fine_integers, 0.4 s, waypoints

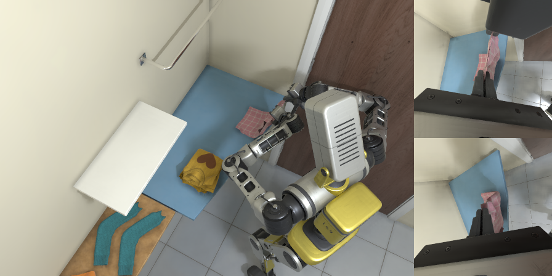R 469 -220 215, 60 11 -80, -74 -32 -60, 2. L 443 -130 197, 67 -22 -71, -74 -32 -59, 2. Base. Camera -137 633 1554, 42 -29 -86, -57 -82 0
46947,-22010,21531,-21527,14810,-6223,204,44312,-12986,19672,-21256,16481,-10396,216,0,0,0

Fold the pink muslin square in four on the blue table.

45998,-22325,22731,-21601,14855,-6168,0,43362,-13301,21072,-21251,16457,-10399,0,0,0,4
